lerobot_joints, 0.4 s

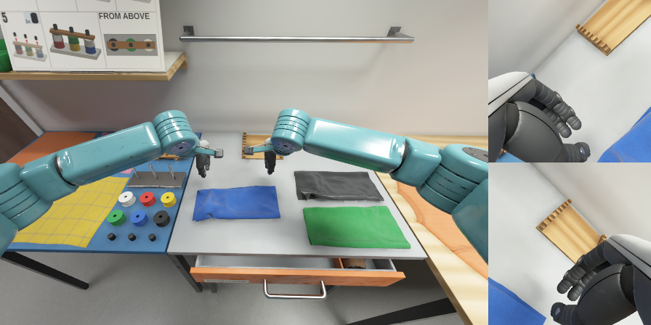R joints 87 25 -83 94 47 -80 71, 583 -79 865, -9 0 -100, 100 -1 -9, 13, tips 15 34 123, 21 61 125, 4 63 125. L joints 80 32 -75 100 45 -82 64, 573 123 865, -9 0 -100, -100 1 9, 17, tips 15 -31 124, 21 -63 125, 4 -64 125. Torso joints 237. Base. Head 0 45. Camera 179 0 1293, 71 0 -71, 0 -100 0
{"right_j1.pos": 86.7, "right_j2.pos": 24.9, "right_j3.pos": -83.3, "right_j4.pos": 93.9, "right_j5.pos": 47.1, "right_j6.pos": -80.2, "right_j7.pos": 71.1, "right_grip.pos": 13, "right_thumb_x.pos": 15.4, "right_thumb_y.pos": 34.3, "right_thumb_z.pos": 122.8, "right_index_x.pos": 21.1, "right_index_y.pos": 61.3, "right_index_z.pos": 125.3, "right_middle_x.pos": 4.2, "right_middle_y.pos": 63.1, "right_middle_z.pos": 124.7, "left_j1.pos": 80.3, "left_j2.pos": 32.2, "left_j3.pos": -75.2, "left_j4.pos": 99.9, "left_j5.pos": 44.9, "left_j6.pos": -82.2, "left_j7.pos": 64.4, "left_grip.pos": 18, "left_thumb_x.pos": 15.5, "left_thumb_y.pos": -31.3, "left_thumb_z.pos": 123.5, "left_index_x.pos": 21.0, "left_index_y.pos": -63.1, "left_index_z.pos": 124.9, "left_middle_x.pos": 4.0, "left_middle_y.pos": -64.3, "left_middle_z.pos": 124.8, "t1.pos": 236.6, "forward.pos": 0.0, "left.pos": 0.0, "turn_left.pos": 0.0, "pan.pos": 0.1, "tilt.pos": 45.0}

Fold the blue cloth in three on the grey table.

{"right_j1.pos": 83.7, "right_j2.pos": 25.6, "right_j3.pos": -85.8, "right_j4.pos": 98.5, "right_j5.pos": 37.8, "right_j6.pos": -79.4, "right_j7.pos": 77.0, "right_grip.pos": 20, "right_thumb_x.pos": 14.9, "right_thumb_y.pos": 29.7, "right_thumb_z.pos": 124.2, "right_index_x.pos": 21.1, "right_index_y.pos": 64.2, "right_index_z.pos": 125.8, "right_middle_x.pos": 4.3, "right_middle_y.pos": 63.8, "right_middle_z.pos": 124.9, "left_j1.pos": 76.5, "left_j2.pos": 35.2, "left_j3.pos": -77.1, "left_j4.pos": 105.5, "left_j5.pos": 35.6, "left_j6.pos": -79.2, "left_j7.pos": 69.2, "left_grip.pos": 21, "left_thumb_x.pos": 15.3, "left_thumb_y.pos": -29.3, "left_thumb_z.pos": 124.0, "left_index_x.pos": 21.0, "left_index_y.pos": -63.8, "left_index_z.pos": 126.1, "left_middle_x.pos": 4.1, "left_middle_y.pos": -64.5, "left_middle_z.pos": 125.0, "t1.pos": 236.6, "forward.pos": 0.1, "left.pos": 0.0, "turn_left.pos": 0.0, "pan.pos": 0.1, "tilt.pos": 44.9}
